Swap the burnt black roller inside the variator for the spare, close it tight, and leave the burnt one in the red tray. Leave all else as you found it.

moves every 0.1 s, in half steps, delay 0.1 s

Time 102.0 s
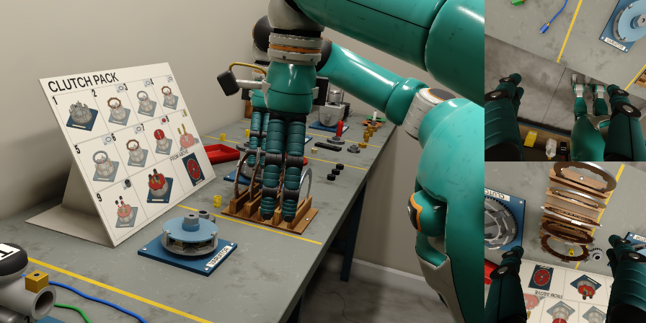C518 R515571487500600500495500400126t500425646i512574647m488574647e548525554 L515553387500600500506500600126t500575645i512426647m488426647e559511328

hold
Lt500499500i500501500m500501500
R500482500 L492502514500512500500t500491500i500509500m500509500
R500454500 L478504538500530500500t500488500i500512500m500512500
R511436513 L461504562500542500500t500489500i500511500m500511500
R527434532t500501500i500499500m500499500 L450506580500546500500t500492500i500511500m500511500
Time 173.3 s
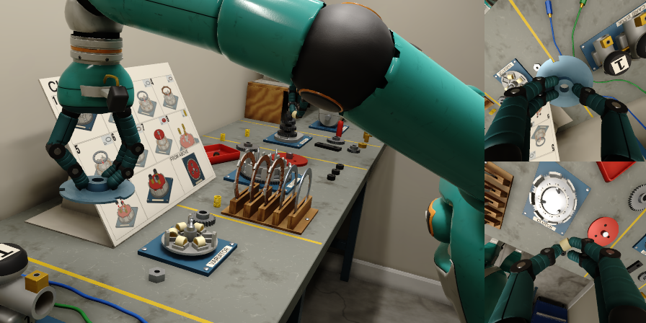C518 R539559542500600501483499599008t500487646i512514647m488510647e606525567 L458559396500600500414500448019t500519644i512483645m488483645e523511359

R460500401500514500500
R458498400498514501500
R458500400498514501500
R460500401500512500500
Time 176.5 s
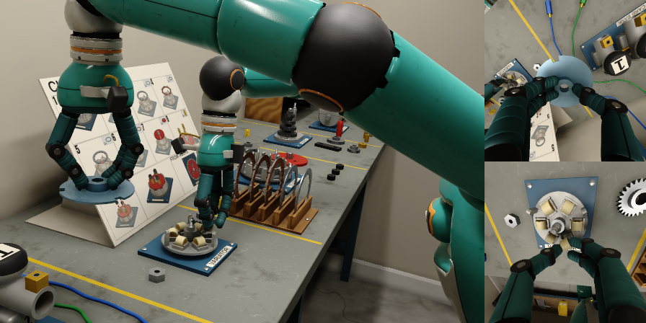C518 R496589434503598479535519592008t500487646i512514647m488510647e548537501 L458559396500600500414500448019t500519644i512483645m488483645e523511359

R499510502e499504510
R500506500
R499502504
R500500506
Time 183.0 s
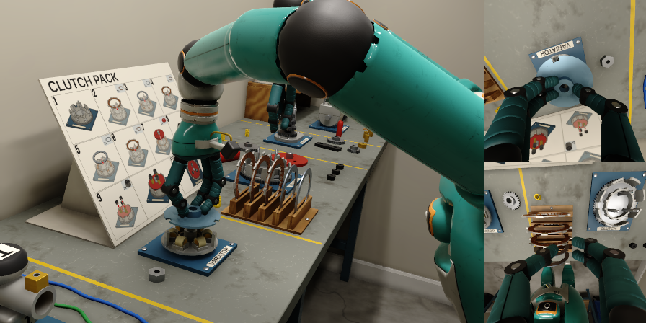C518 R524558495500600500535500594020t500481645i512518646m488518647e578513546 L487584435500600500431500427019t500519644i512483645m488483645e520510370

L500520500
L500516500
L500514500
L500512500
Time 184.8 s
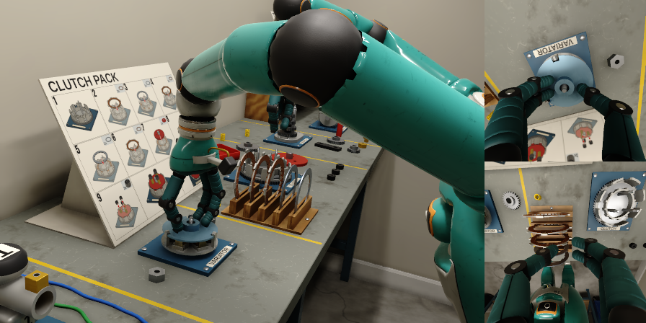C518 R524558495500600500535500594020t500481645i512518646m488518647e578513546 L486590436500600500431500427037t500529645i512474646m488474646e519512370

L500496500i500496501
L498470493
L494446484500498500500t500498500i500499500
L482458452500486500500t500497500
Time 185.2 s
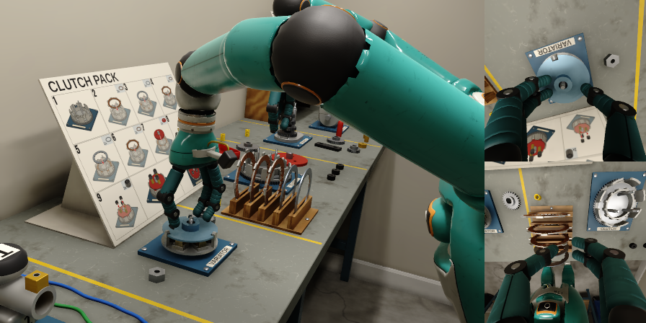C518 R524558495500600500535500594020t500481645i512518646m488518647e578513546 L486584434500600500432500427044t500533646i512471647m488473646e520510368

L468488417500476500500t500497500i500501500
L462522407500468500500t500498500e511512441
L467544419500464500500e508516454
L479554445500466500500e501518471
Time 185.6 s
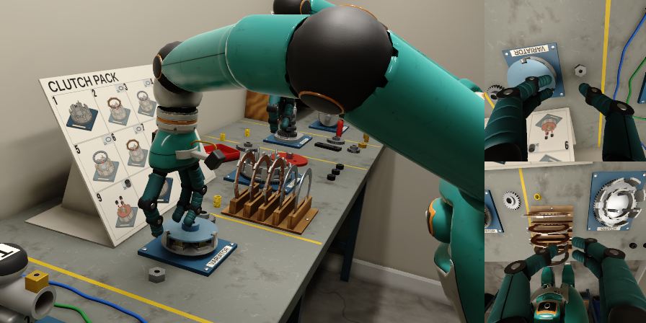C518 R524558495500600500534500594020t500481645i512518646m488518647e578513546 L478587416500600500450500413040t500530646i512472647m488473646e523512357

L487552470500470500500e498516485
L493532486500482500500
L499512496
hold
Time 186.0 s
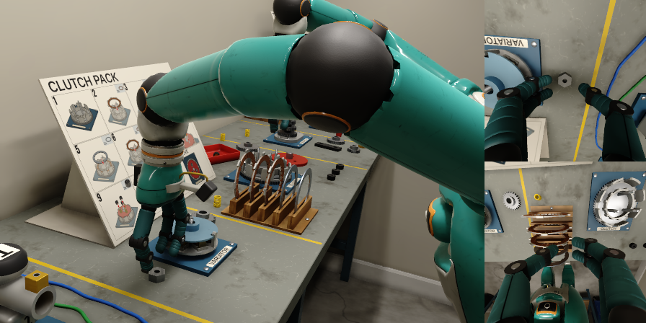C518 R524558495500600500535500594020t500481645i512518646m488518647e578513546 L477594412500600500463500407040t500529646i512472647m488473646e522515355

hold
L499514502500502500500t500497500i500503500m500502501
L499530502t500492498i500506499m500505499
L499534502500502500500t500497500i500503500m500502500
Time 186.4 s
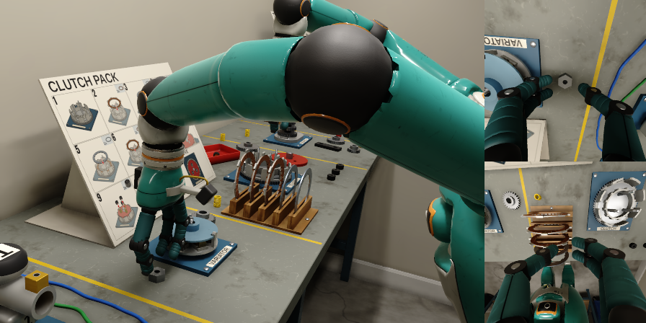C518 R524558495500600500535500594020t500481645i512518646m488518647e578513546 L477597412500600500462500407035t500526645i512474647m488474647e521516355

L499526502t500492498i500507499m500506499
L500514500t500498501i500502501m500502501
Lt500496500i500504500m500504500
Lt500497501i500504500m500504500
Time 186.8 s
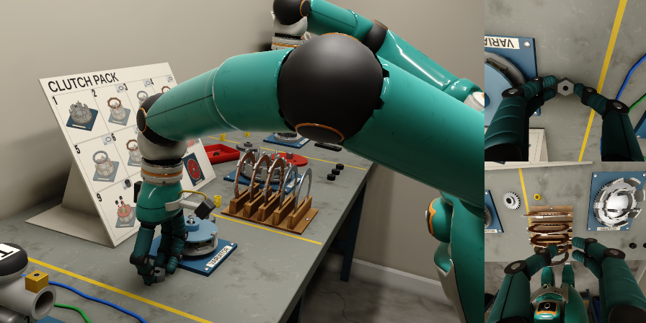C518 R524558495500600500535500594020t500481645i512518646m488518647e578513546 L477601412500600500462500408026t500522645i512479646m488478646e521517356

Lt500496500i500505500m500505500
Lt500498500i500502500m500502500
L500502500t500486494i500511496m500510496
Lt500475488i500519492m500518493
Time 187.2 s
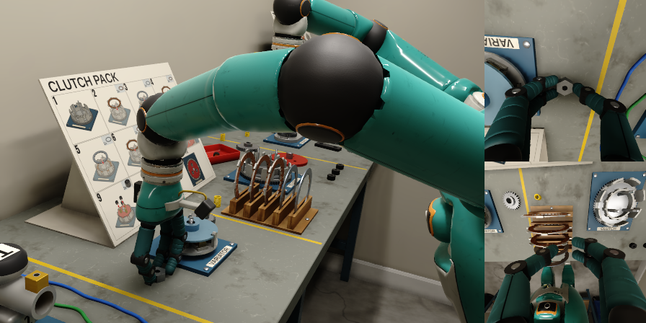C518 R524558495500600500534500594020t500481645i512518646m488518647e578513546 L477601412500600500462500408019t500518645i512482646m488482646e521517355

Lt500473486i500521491m500520492
Lt500475488i500522491
Lt500477489i500521491m500518493
Lt500479490i500520492m500517493
Lt500480490i500519492
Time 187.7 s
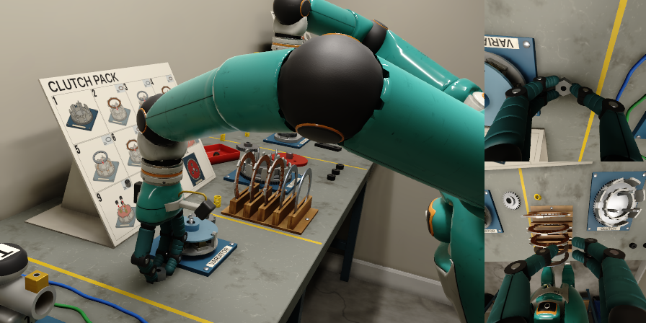C518 R524558495500600500535500594020t500481645i512518646m488518647e578513546 L477601412500600500462500408015t500515644i512483646m488484645e521517355

L500496500t500481491i500518493m500516494
L500474500m500515494
L499446502
L501424504500490500500t500482492
L505416512500480500500
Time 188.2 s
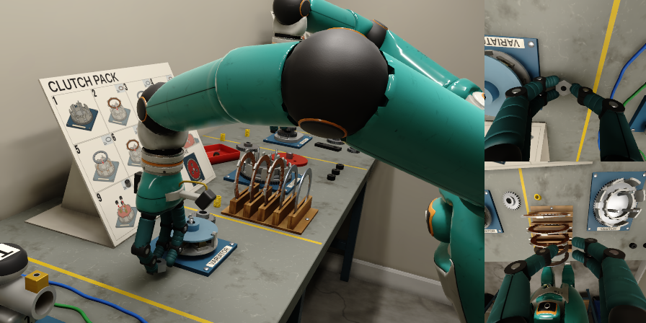C518 R524558495500600500535500594020t500481645i512518646m488518647e578513546 L477593412500600500463500407015t500515644i512483646m488484645e523514355

L517434538500474500500e510462525
L528458565500472500500e500468546
L533482581498470499500i500517493m500514495e494480554
L532498583500470500500t500482492e491486560
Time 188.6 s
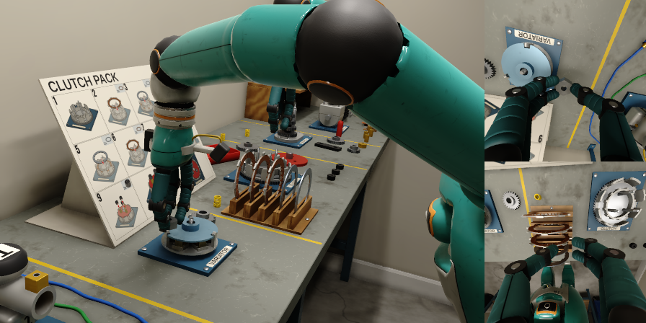C518 R524558495500600500535500594020t500481645i512518646m488518647e578513546 L481580422499600500482500402015t500516644i512483646m488484645e523508363

L528504567501472498500e495488550
L520502549501476498500t500483492
L510500525500486500500
hold
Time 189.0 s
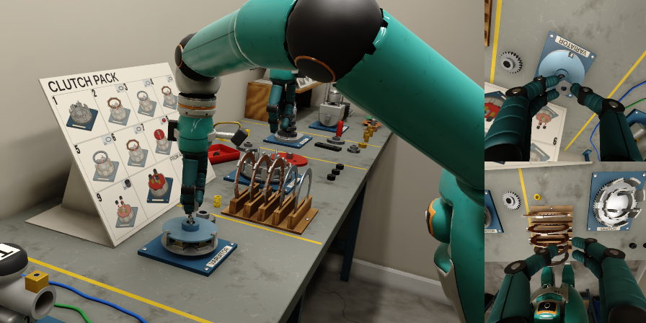C518 R524558495500600500535500594020t500481645i512518646m488518647e578513546 L487581436500600500501500400015t500516644i512483646m488484645e523506371

hold
hold
L501508496502482501500
L500516494502466501500
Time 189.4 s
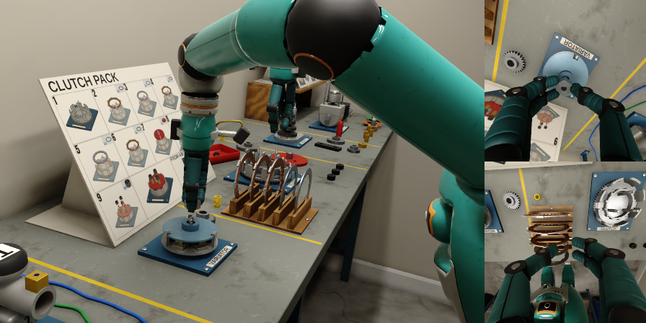C518 R524558495500600500534500594020t500481645i512518646m488518647e578513546 L487581436500600500504500400015t500516644i512483646m488484645e523506371

L500516494500474500500
L501514498
L500510500
L500508500
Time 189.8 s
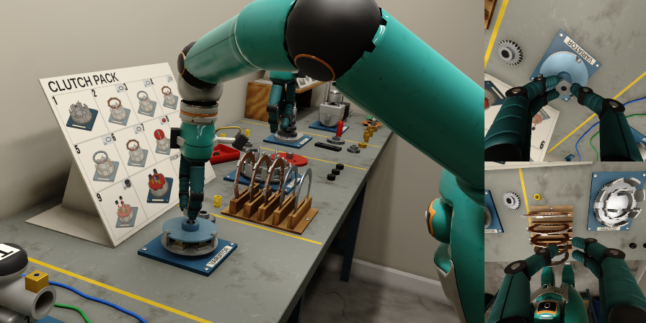C518 R524558495500600500535500594020t500481645i512518646m488518647e578513546 L487584435500600500519500402015t500516644i512483646m488484645e522506371

L500506500
L500506500
L500506500
hold
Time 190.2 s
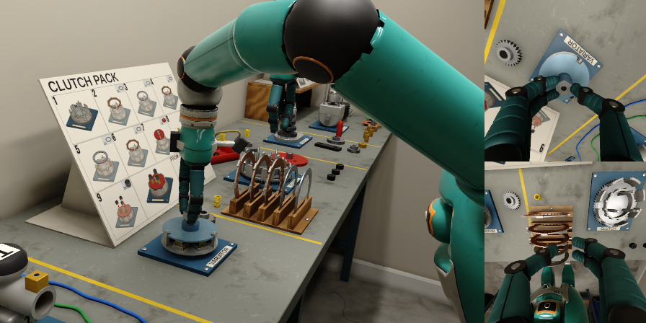C518 R524558495500600500535500594020t500481645i512518646m488518647e578513546 L487586435500600500519500402015t500516644i512483646m488484645e522507371

hold
hold
L500500500500548500500
L499500502500598500500
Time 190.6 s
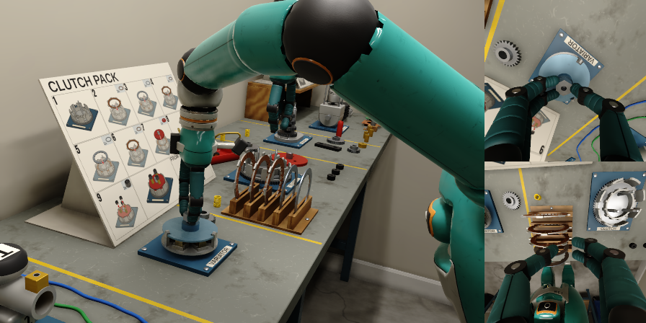C518 R524558495500600500535500594020t500481645i512518646m488518647e578513546 L487586435500600500514501401015t500516644i512483646m488484645e522508370

L499500502500616500500
L499500502500616500500e493516496
L500500500500616500500
L502498501499618502500
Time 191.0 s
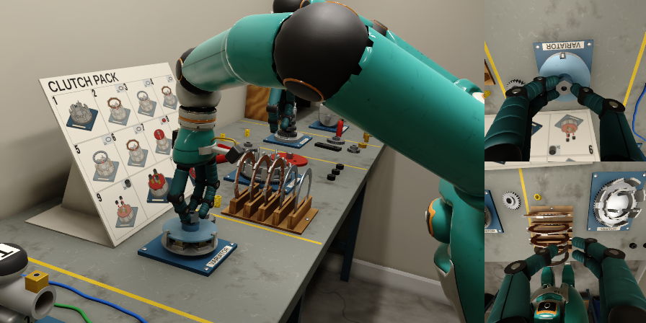C518 R524558495500600500534500594020t500481645i512518646m488518647e578513546 L487586435501600501434501425015t500516644i512483646m488484645e520512369

L502500501499618502500
L502500499500618500500e495512497
L501498498498618499500
R500500500 L501500498498618501500
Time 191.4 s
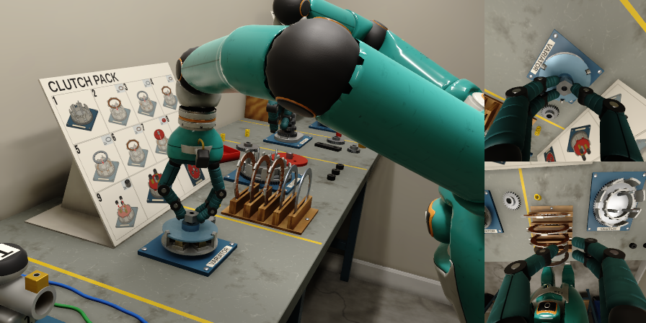C518 R524558495500600500535500594020t500481645i512518646m488518647e578513546 L487586436501600501400501504015t500517644i512484646m488485645e518515368

L501500496500616500500
L501500496500616500500e496514493
L499500496500616500500
L499500496500618500500
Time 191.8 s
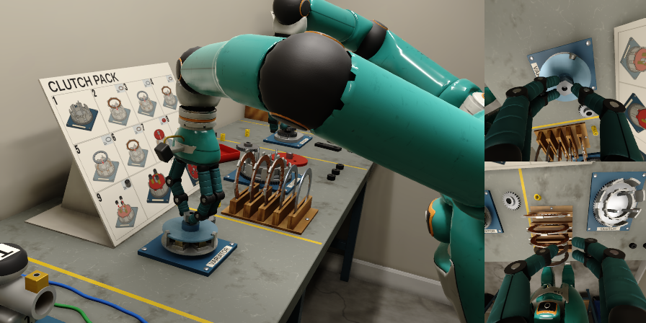C518 R524558495500600500535500594020t500481645i512518646m488518647e578513546 L487586436500600500440500580015t500517644i512484645m488485645e517519367

L499500496500618500500e499506496
L499500496499616502500
L497500495499618502500
L497500495500618500500
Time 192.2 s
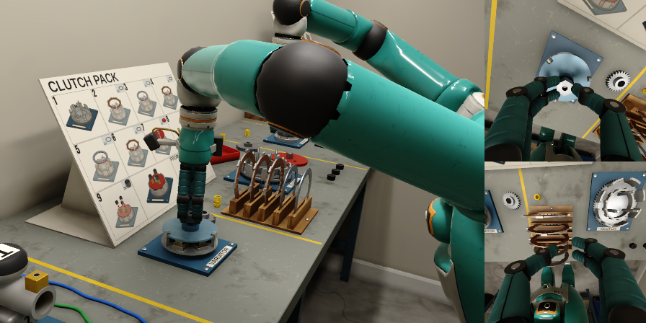C518 R524558495500600500534500594020t500481645i512518646m488518647e578513546 L487586436500600500524500597015t500517645i512484645m488485645e516521366

L497500495500616500500t500480491i500515494m500511495
L497500497500616500500e499506498
L497500497499618502500
L497498497499618502500
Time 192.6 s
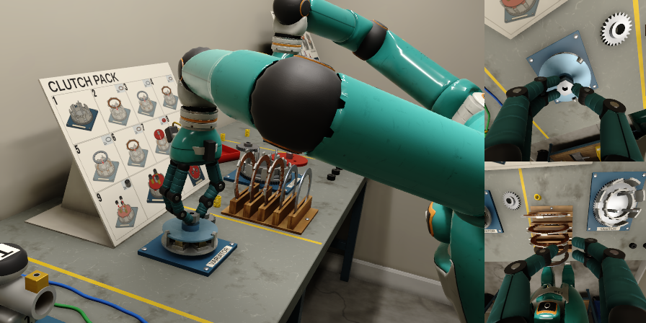C518 R524558495500600500534500594020t500481645i512518646m488518647e578513546 L487586436500600500590500543015t500518645i512484645m488486645e515524366

L497498497500616500500
L497500497498616499500e499508498
L497498497500616500500
L497498497500610500500t500484494i500512496m500509497
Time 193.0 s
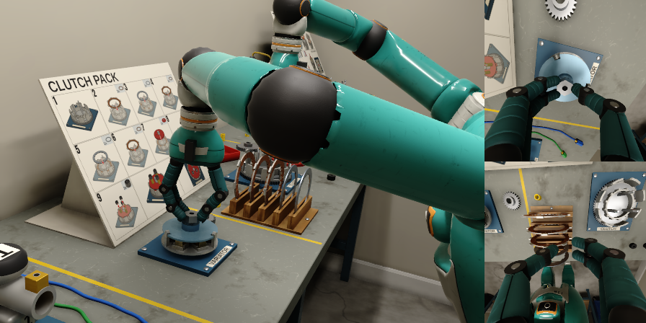C518 R524558495500600500535500594020t500481645i512518646m488518647e578513546 L487586436500600500591500458015t500517644i512484645m488485645e515527365

L497500497499568502500t500495498i500504499m500503499
L496500499499524502500t500501500i500499500m500499500
Lt500502500i500498500m500498500
Lt500503500i500497500m500497500
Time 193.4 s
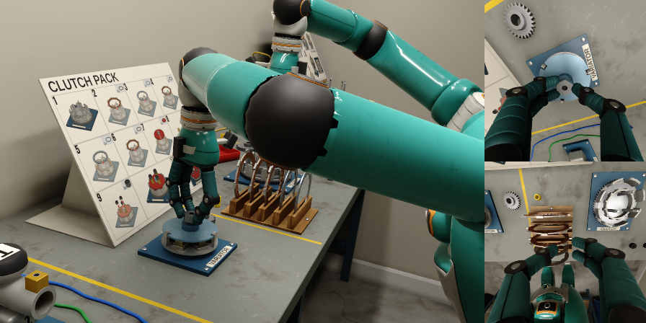C518 R524558495500600500535500594020t500481645i512518646m488518647e578513546 L487586436500600500565501424019t500519645i512482646m488484645e515528365

Lt500504500i500497500m500496500
hold
Li500498500m500497500
Lt500501500i500498500m500497501
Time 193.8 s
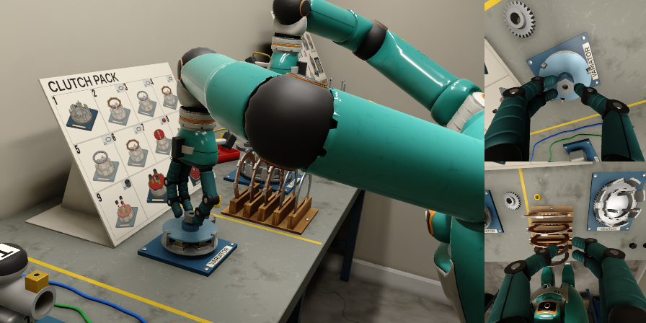C518 R524558495500600500535500594020t500481645i512518646m488518647e578513546 L487586435499600500566501425027t500523645i512479646m488480645e515528365

Lt500501500i500498500m500497501
Lt500501500i500498500m500497501
Lt500501500
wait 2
L500500500500452500500e501492502
L502500501500404500500
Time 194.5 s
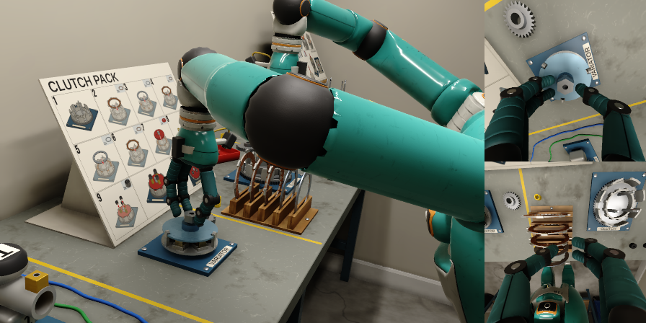C518 R524558495500600500535500594020t500481645i512518646m488518647e578513546 L487586436499600500569501428031t500524645i512476646m488477647e515528365

L502498501500386500500
L500500500500384500500e503486503
L498500499500384500500
L500500500502386501500
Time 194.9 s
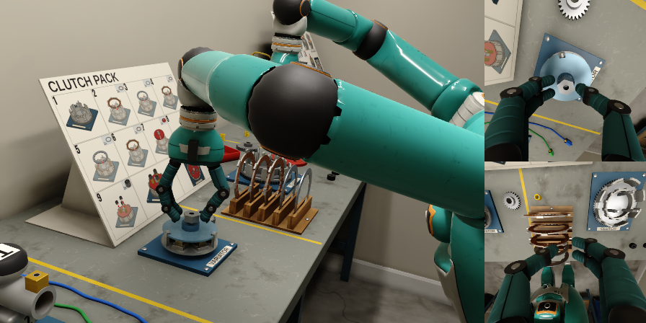C518 R524558495500600500535500594020t500481645i512518646m488518647e578513546 L487586436500600499599500516031t500524645i512476646m488477647e515524366

L502502501502386501500e503486503
L500500500500384500500
L500498500500384500500
L500500500500384500500
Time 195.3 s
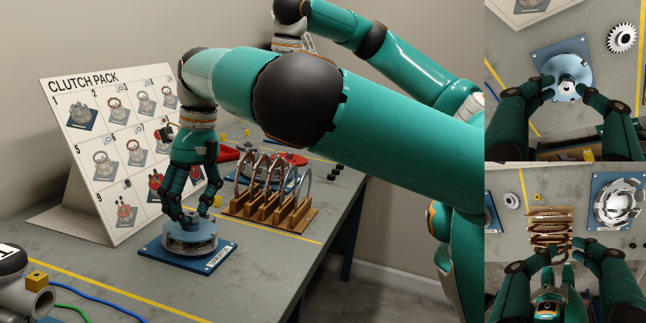C518 R524558495500600500535500594020t500481645i512518646m488518647e578513546 L487586436500600500552500586031t500525645i512476646m488477647e516522366

L500500500500384500500e506484502
L500500500500384500500
L500498500500386500500
L500500500500386500500
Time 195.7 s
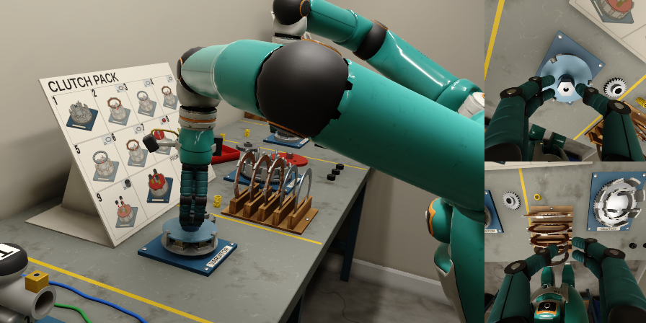C518 R524558495500600500535500594020t500481645i512518646m488518647e578513546 L487586436500600500478500598031t500525645i512476646m488477647e517520367

L500502500500384500500e505484503
L500500500500384500500
L502498501500384500500
L500500500500384500500
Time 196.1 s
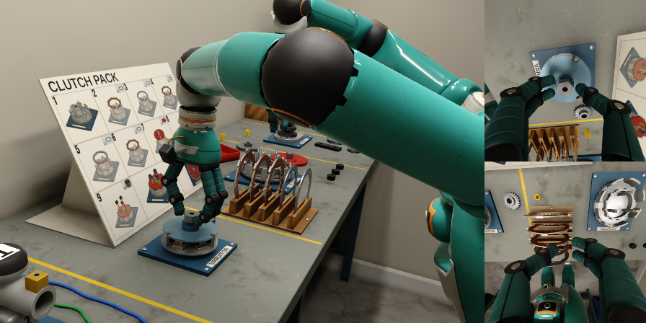C518 R524558495500600500535500594020t500481645i512518646m488518647e578513546 L487586435500600500407500536031t500525645i512476646m488477647e518516367

L500500500500384500500e507482506
L500500500500384500500
L500500500500384500500
L500500500500386500500t500498500i500502500m500502500
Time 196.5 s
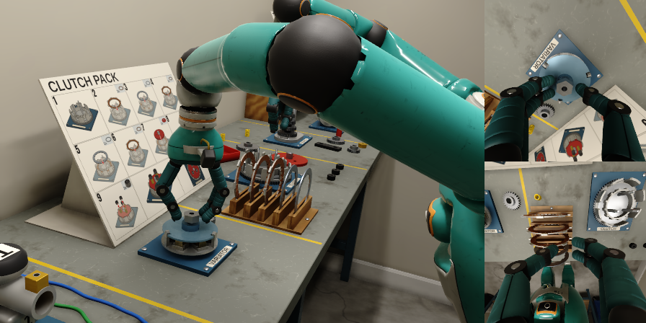C518 R524558495500600500535500594020t500481645i512518646m488518647e578513546 L487586436500600500413500451031t500525645i512476646m488477647e519513369

L500500500500386500500t500494499i500505499m500505499e508480508
L500500500500392500500t500498500i500503500m500503500
L500500500500432500500t500497500i500504500m500504500
Lt500497501i500503501m500504501
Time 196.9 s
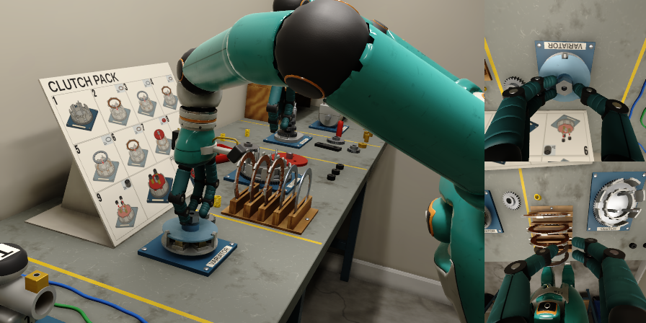C518 R524558495500600500535500594020t500481645i512518646m488518647e578513546 L487586435500600500467500406024t500521645i512480646m488480646e520510370

Li500504501
L500500500500500500500t500496499i500504499m500504499
Lt500485493i500512495m500512495
Lt500477489i500518492m500518492
Lt500481491i500515494m500514494
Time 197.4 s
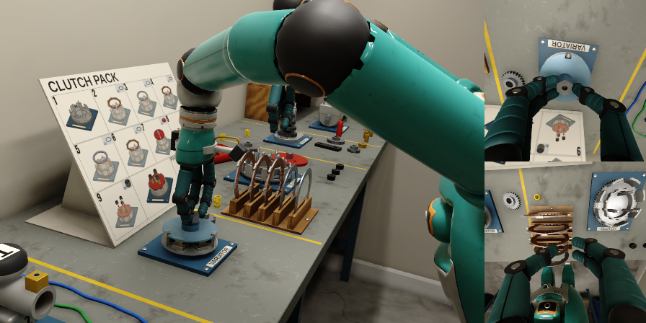C518 R524558495500600500535500594020t500481645i512518646m488518647e578513546 L487586435500600500468500405017t500517644i512483646m488484646e520510370

Lt500481492i500516494m500514495
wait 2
L500498500500548500500t500482492
L500498500500598500500t500483492i500515494m500513495
L500500500500614500500t500483493i500514495e495512495
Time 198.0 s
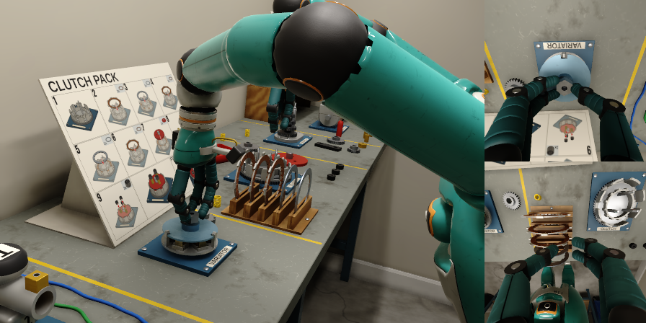C518 R524558495500600500535500594020t500481645i512518646m488518647e578513546 L487586436500600500436500423016t500517644i512483646m488485646e520512369

L501500498500616500500t500484493m500512496
L501498498500616500500
L501500498500616500500m500511496
L501500498500616500500t500485494i500513496
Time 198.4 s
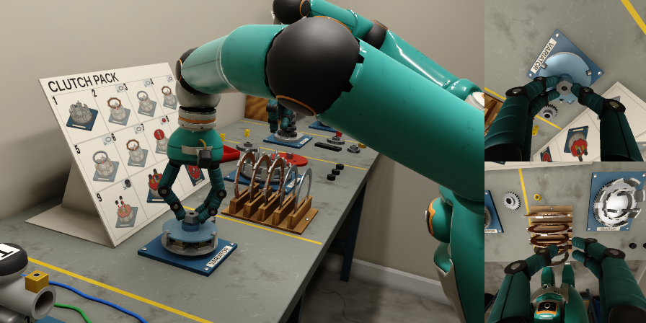C518 R524558495500600500535500594020t500481645i512518646m488518647e578513546 L487586436501600501400501499016t500517644i512483646m488485646e518515368

L501500496499616502500e496508499
L501500496499616502500t500486494
L499500496498616499500i500512495m500510496
L499500496498616499500t500487495i500511496m500509497
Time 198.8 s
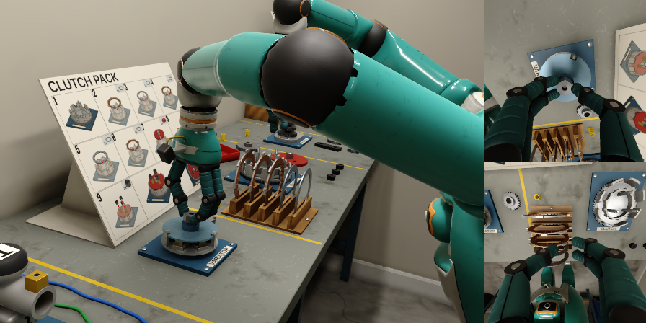C518 R524558495500600500535500594020t500481645i512518646m488518647e578513546 L487586436501600500435501576016t500517645i512484646m488485646e517518367

L499500496500616500500i500510496m500508497
L497500495500616500500t500488495e498512491
L497500495500618500500m500507497
L497500497499616502500i500509497
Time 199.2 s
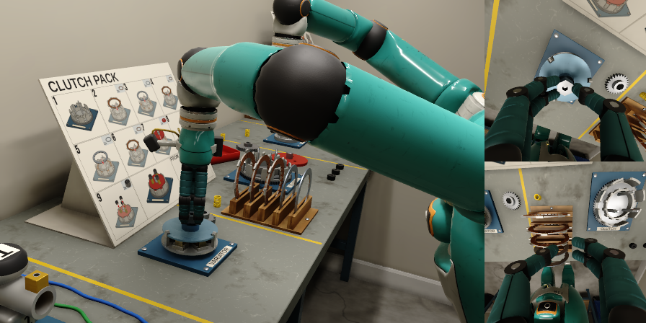C518 R524558495500600500535500594020t500481645i512518646m488518647e578513546 L487586436501600500518500598016t500518645i512484646m488485646e516522367

L497500497499616502500e499506496
L497500497500616500500t500486494
L497500497500616500500t500485494i500510496m500508497
L497500497500616500500
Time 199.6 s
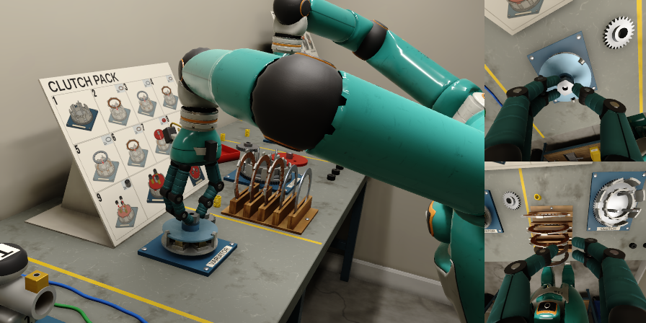C518 R524558495500600500535500594020t500481645i512518646m488518647e578513546 L487587436500600500587500549016t500518645i512484646m488486646e515524366

L497500497499616502500t500484494i500511496e499506498
L497500497499616502500
L497500497500616500500
L497500497498616499500
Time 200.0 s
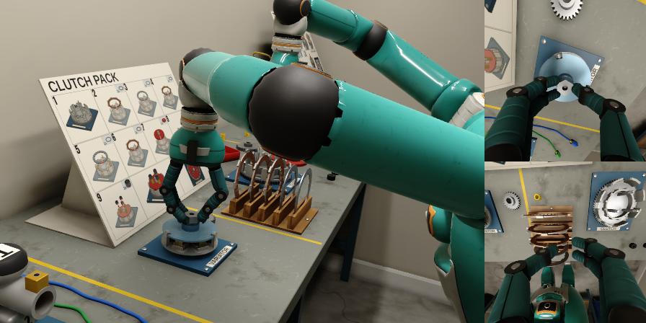C518 R524558495500600500535500594020t500481645i512518646m488518647e578513546 L487587436500600501593500464016t500518645i512484646m488485646e515526365

L496500499498608499500t500489496i500508497m500506498e498508501
L498500499500568500500t500496499i500503499m500502499
Lt500501500i500499500m500499500
L498500499500504500500t500502500i500498500m500498500
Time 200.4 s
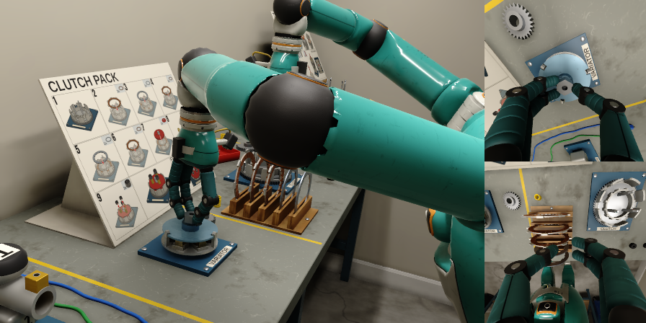C518 R524558495500600500535500594020t500481645i512518646m488518647e578513546 L487587436500600500563500423018t500518645i512482646m488484646e515528365

Lt500503500i500497500m500497500
Lt500504500i500497500m500496500
L500500500t500505500i500496500m500494500
Lm500495500
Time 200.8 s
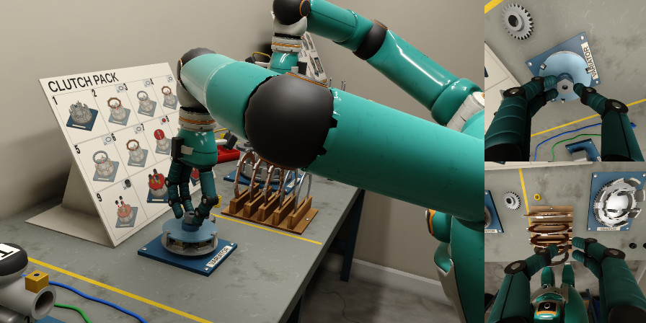C518 R524558495500600500534500594020t500481645i512518646m488518647e578513546 L487587435500600500563500422027t500523645i512478647m488480646e514528365

Lt500502500m500496500
hold
hold
hold
L500500500500452500500
